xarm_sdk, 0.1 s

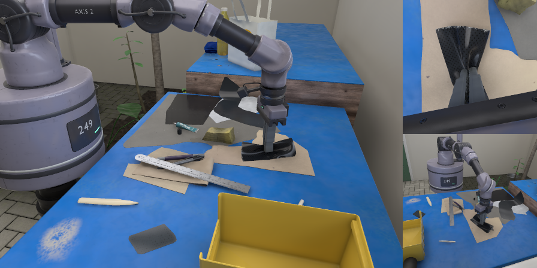R 669 124 23, 3 1 -100, -38 93 0, 3. Camera 667 -658 477, -22 85 -48, 97 25 0
arm.set_servo_cartesian([669.4, 124.4, 23.2, 180.0, 2.0, -157.7])
arm.set_gripper_position(19)

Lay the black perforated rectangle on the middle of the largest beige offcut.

arm.set_servo_cartesian([669.5, 124.4, 17.5, 180.0, 2.1, -157.7])
arm.set_gripper_position(0)
